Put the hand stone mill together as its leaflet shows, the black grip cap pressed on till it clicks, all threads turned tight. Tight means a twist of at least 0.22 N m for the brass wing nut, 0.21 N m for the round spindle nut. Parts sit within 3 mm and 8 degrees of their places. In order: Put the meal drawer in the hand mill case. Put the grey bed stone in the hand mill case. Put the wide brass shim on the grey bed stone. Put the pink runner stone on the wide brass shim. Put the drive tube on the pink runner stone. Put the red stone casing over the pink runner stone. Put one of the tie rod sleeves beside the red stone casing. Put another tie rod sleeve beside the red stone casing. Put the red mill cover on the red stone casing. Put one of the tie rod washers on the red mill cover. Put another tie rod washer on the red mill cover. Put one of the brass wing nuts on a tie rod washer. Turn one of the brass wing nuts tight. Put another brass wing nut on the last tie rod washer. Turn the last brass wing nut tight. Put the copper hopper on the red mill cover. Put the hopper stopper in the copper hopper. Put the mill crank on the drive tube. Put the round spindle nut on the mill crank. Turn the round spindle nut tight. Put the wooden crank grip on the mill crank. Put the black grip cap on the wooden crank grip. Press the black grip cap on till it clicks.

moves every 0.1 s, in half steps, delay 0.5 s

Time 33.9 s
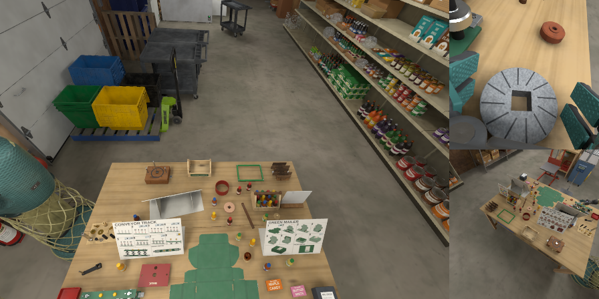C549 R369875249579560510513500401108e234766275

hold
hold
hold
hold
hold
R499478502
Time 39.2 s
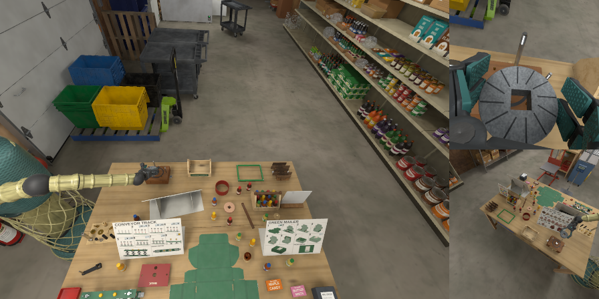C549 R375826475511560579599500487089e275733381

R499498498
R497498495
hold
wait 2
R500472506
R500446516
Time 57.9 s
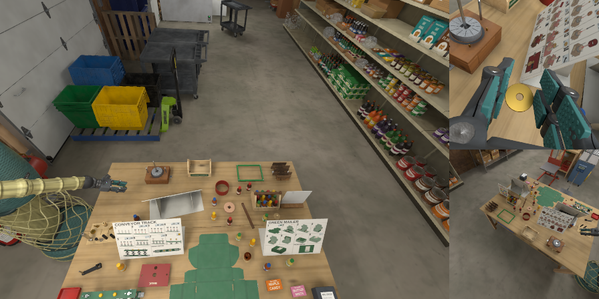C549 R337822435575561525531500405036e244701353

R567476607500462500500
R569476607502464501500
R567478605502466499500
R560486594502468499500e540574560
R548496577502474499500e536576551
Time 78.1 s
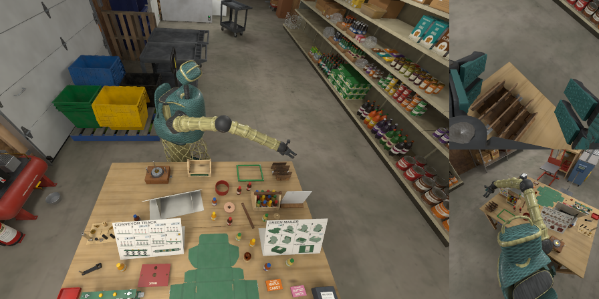C549 R651809512559570540560495420108e507718492

R406518434493464513500
R406518434495462511500
R406518432497462510500
R406520432499462510500
R406520432499462510500
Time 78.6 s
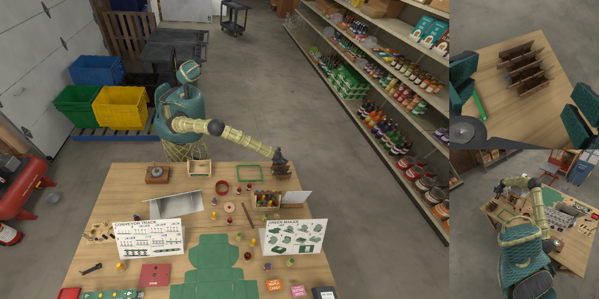C549 R629814496540579546581494441108e498717481

R408518434502462509500
R408518434504462507500e470528459
R406518432506462508500e471532459
R404520431508462508500e475532462
R406520432510462509500e478534467
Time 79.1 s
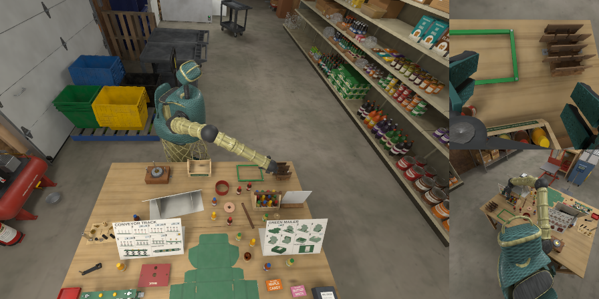C549 R604819478516584552596499472108e488719470

R408518432511462507500e478536467
R408518434513464507500
R406518434514464508500
R406520434517464507500
R408528434517466505500
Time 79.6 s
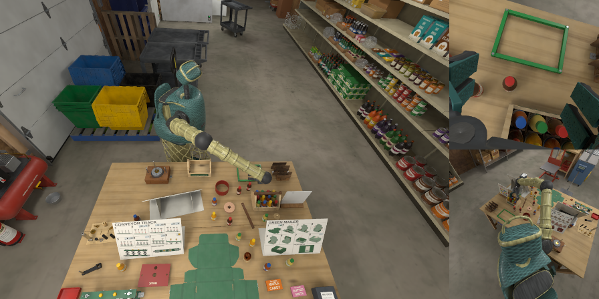C549 R579824459492582557600505506108e479726459

R410538435519468505500e485554471
R415556438519470505500e491564473
R424572445517472505500e502568478
R441588457513478506500e510574484
R458596472511486505500
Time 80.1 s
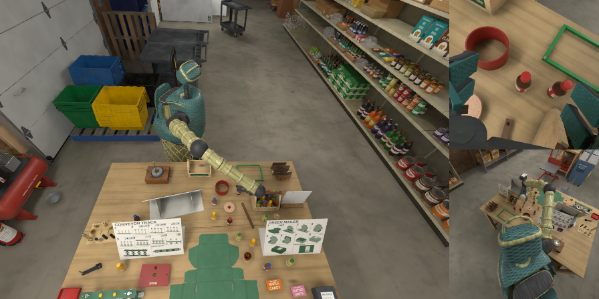C549 R551830439467573560590506542108e472737449

R477582486506492502500
R489556493502496501500
R498526501
R499508504
hold
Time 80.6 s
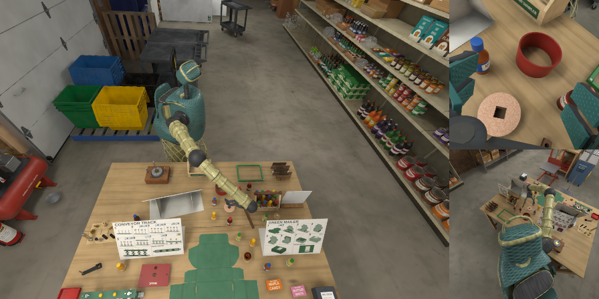C549 R532848425451562561578501562108e472756444

hold
R500524500498504499500
R499548502498508499500
R499564502
R502562501
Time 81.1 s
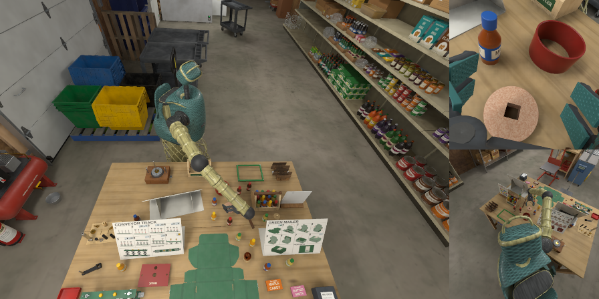C549 R530859423449560561577500564108e474761444

R501550502500502500500
R499530502
R498512501
hold
hold
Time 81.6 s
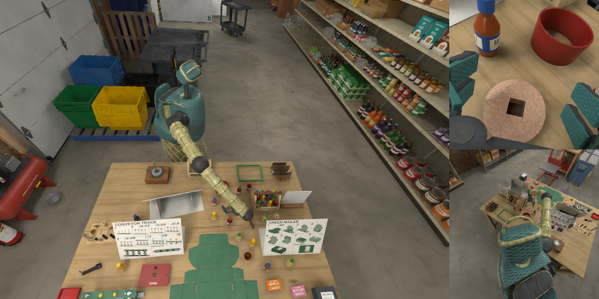C549 R530869423451560563579500562108e477769444

R499498502498500499469
hold
hold
hold
hold
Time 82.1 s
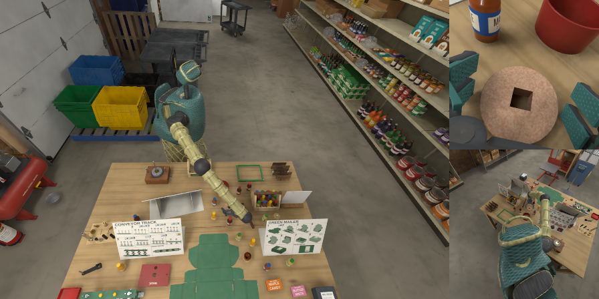C549 R530875423451560563579500561108e477772444

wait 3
R499480502e493492494
R499456502e487474493
R498422508500500500500e473444493
R496394515
R489376524
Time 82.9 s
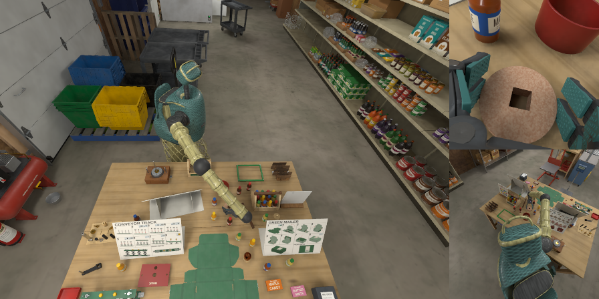C549 R530875423452561563579500561089e477771444

R483368533
R479366542e434400499
R476370545e434410501
R475372547e434416505
R475372547e435420510
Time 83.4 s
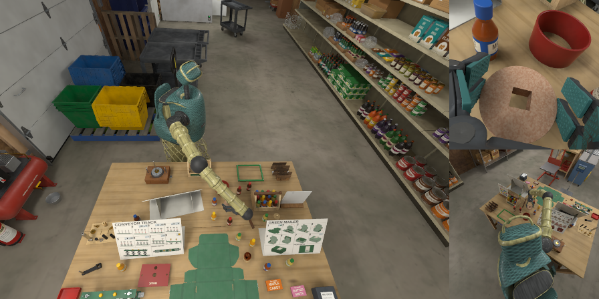C549 R529861425451561563579500561089e472760443

R478380546500500500500e441428513
R480394542e449440513
R485426533
R490458522
R496484509
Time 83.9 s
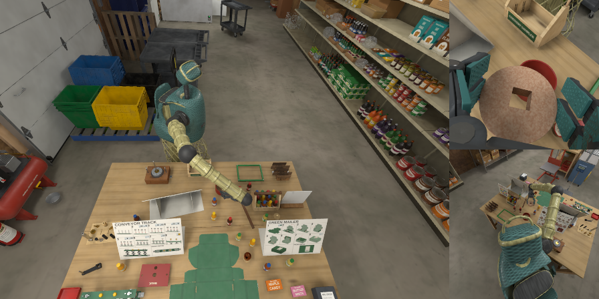C549 R522824437451561562579500561089e451730443

hold
hold
hold
hold
hold
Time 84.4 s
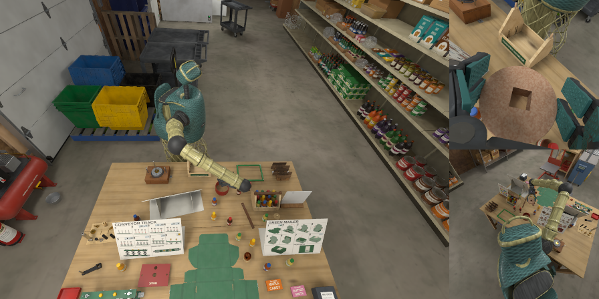C549 R518804445452561562579500561089e442720446

R501496502
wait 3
B499500500
B494500501
R499496504 B487500503
B480500505
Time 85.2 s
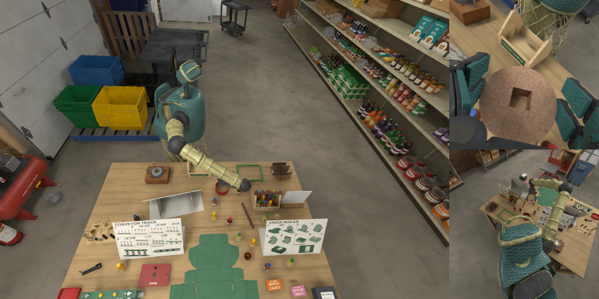C549 R518804445451561563579500561089e442720446

R497494505 B474500507
B468500508
B462500509
B455499511
B449499513
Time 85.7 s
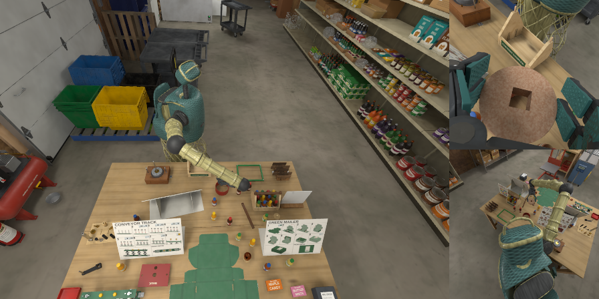C549 R515804447451561562579500562089e440720447

B445499511
B441499512
B437499514
B434499514
B431499515
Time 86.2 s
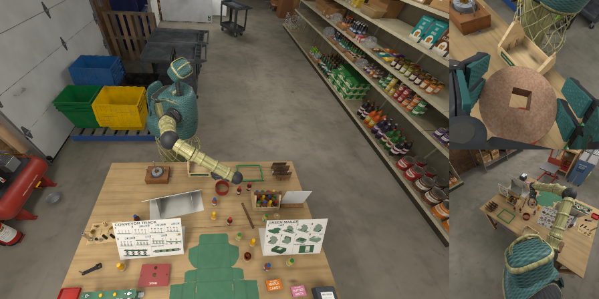C549 R503804460449561561577500564089e429720456

B428499516
B428499516
B426499516
B426499516
B427499517
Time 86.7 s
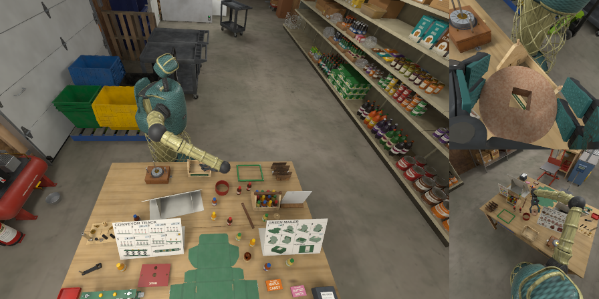C549 R481804479446561558573500568089e408720471

B428499516
B431499515
B433499515
B436499515
B440499514
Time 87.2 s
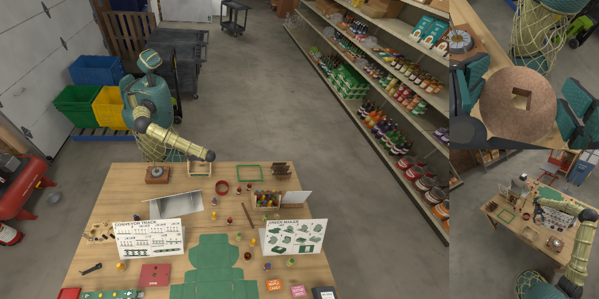C549 R451804502442561554568500573089e376720490

B445499512
B449499511
B454500509
B460500508
B467500508
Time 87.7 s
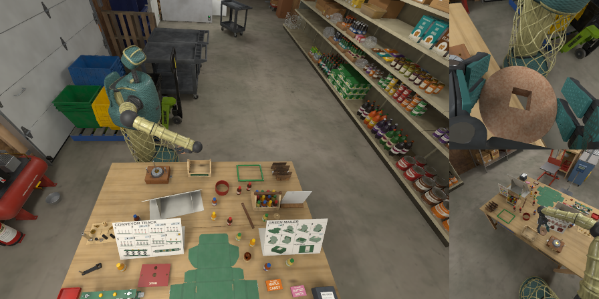C549 R427804518439561551565500576089e356720501

B473500507
B479500505
B486500504
B493500502
B499500498
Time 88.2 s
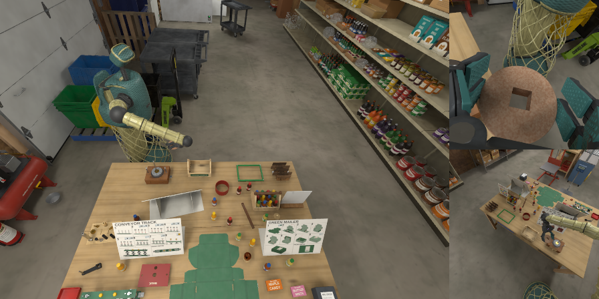C549 R408804529438561549562500579089e337720510

B506500491
B513500481
B519499472
R499498498 B524499463
B529499456
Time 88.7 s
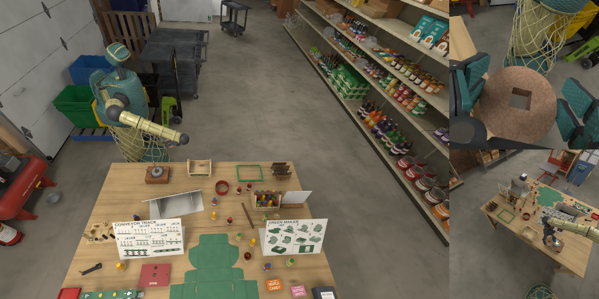C549 R402804532437561548561500579089e329720513

B534498448
R500498500 B539498440
B543497434
B546497429
R498500499 B549497425
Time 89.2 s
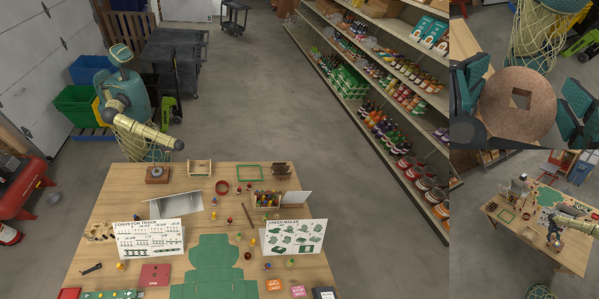C549 R395804514443561555570500572089e320720504

B551496422
B552496419
B553496419
B553496419
B551496421
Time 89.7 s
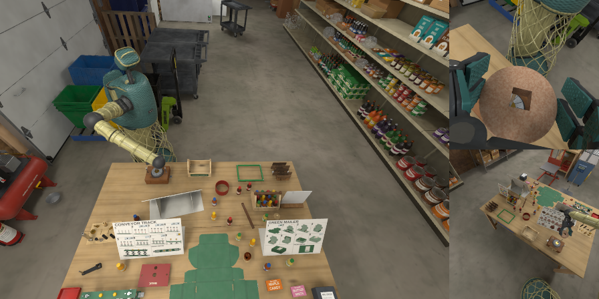C549 R373804479459561568585500552089e298720488

R499496502 B550496423
B548496427
B545497432
B541497438
R503496503 B536498444
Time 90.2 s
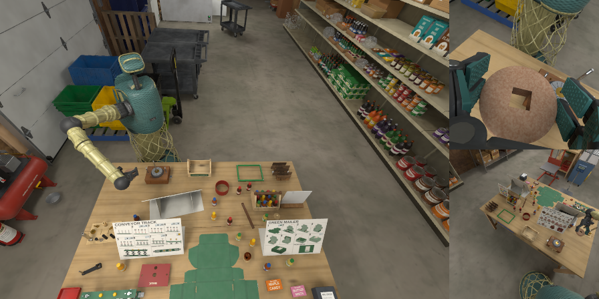C549 R340804449479561576596500526089e274720479

B531498452
R503496503 B526498459
R503496503 B521499468
B515499479
R506496502 B509499486
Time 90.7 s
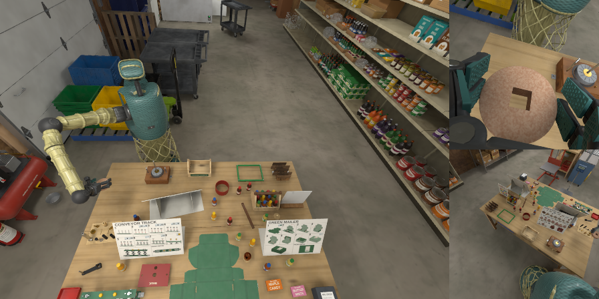C549 R300804428501561579600500498089e241720476

R506496502
hold
R503496503
hold
hold
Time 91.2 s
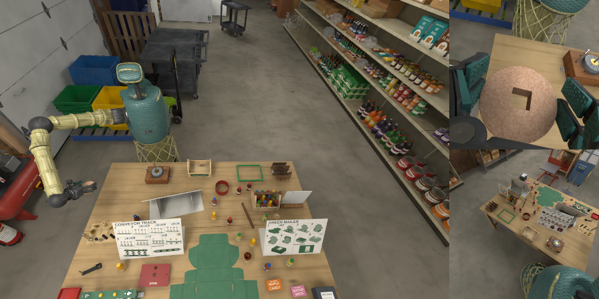C549 R284804423509561579599500488089e231720477

hold
hold
hold
hold
R519498515 B500500500
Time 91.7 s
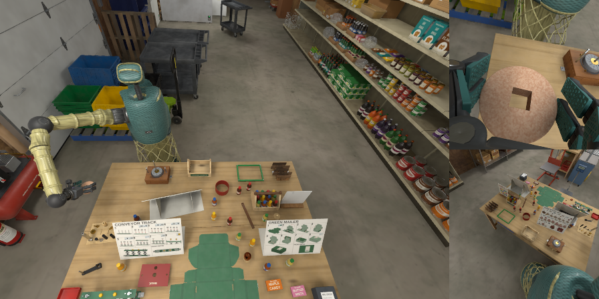C549 R283804423509561579599500488089e230720477

R541498532500498500500
R569498553500496500500
R590498567500496500500e517478505
R600498576500496500500e522476502
R603500579502496501500e531474500
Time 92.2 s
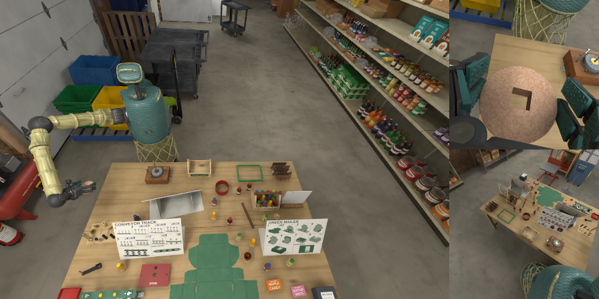C549 R284804425510561579599500488089e230719477

R603500581502496501500e538474498
R605500581500496500500e545476495
R605498580501496498500e547476494
R605498581501496498500e554480492
R603500579502496501500e558482491
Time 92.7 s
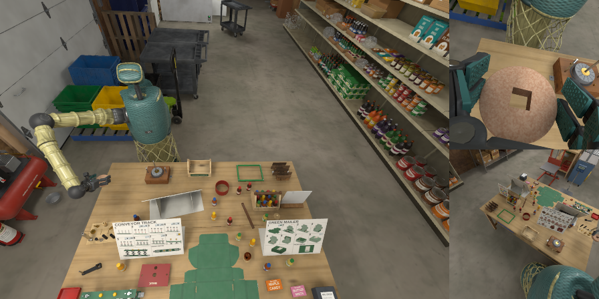C549 R307805442506561579600501492089e237713478

R605502580502496501500e565482488
R605502580e570484487
R605500581501496498500e573484490
R605500581501496498500e577488489
R603502579501496498500e581492490
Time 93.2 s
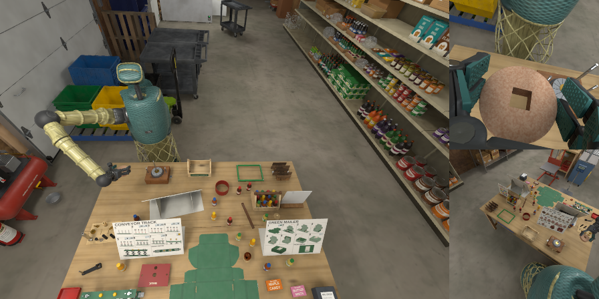C549 R335806464501560580600502497089e251707476

R591506570e575496491
R574512557502498499500e565502490
R547518535e544510489
R523522516e523514490
R507514506e508508494
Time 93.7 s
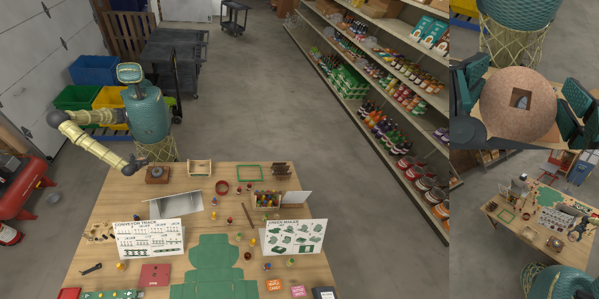C549 R360806484498559580600502502089e268703473

R501504502e502502499
hold
hold
R501514498496500501500
R499532498
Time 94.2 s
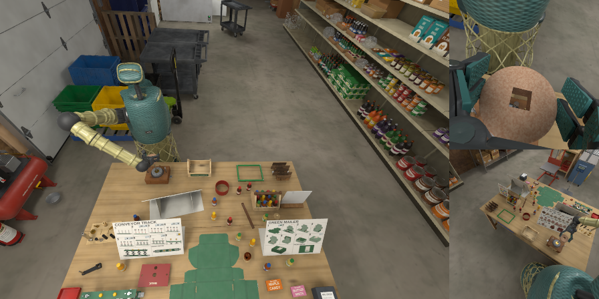C549 R374811494497558581600501503089e283704471

R500546500496500499500
R501558498
R500576500e523548469
R500592500
R500600500500500500500
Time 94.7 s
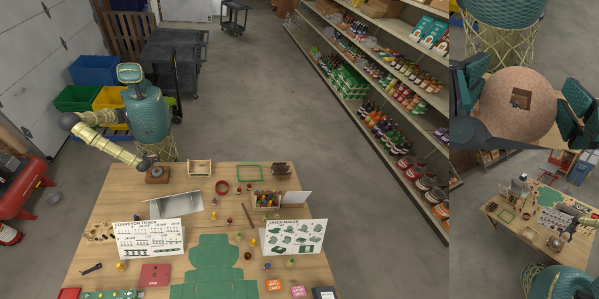C549 R374815494497560580600501503089e285705470

R498596499
R498574499
R500550500e512534485
R499524502
R499506502
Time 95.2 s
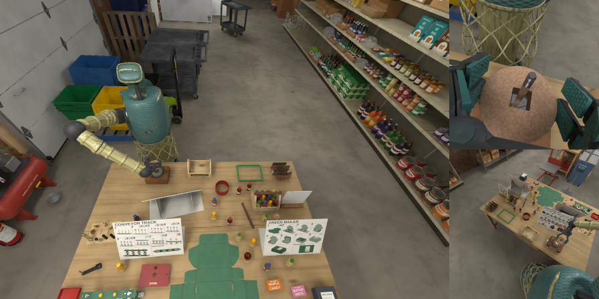C549 R374834494497560580600501503089e289715464

R500498500
hold
hold
hold
hold
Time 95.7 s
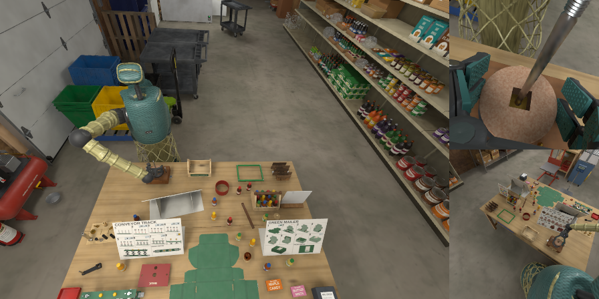C549 R374849494497560580600501503089e295726458

R498498499
hold
R500500500
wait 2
R501500502
R501502504
